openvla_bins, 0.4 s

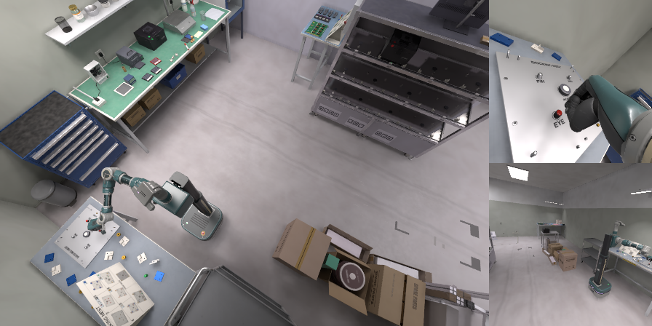R -1163 524 1574, -30 54 78, -92 7 -40, 0, tips 24 46 82, 17 48 124, 6 44 75, -10 40 67, -23 38 63. Base. Camera 2585, 1 -42 -91

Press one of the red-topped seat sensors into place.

126 136 146 128 128 128 0 126 127 127 128 126 127 128 128 128 128 128 128 128 128 127 128 128 128
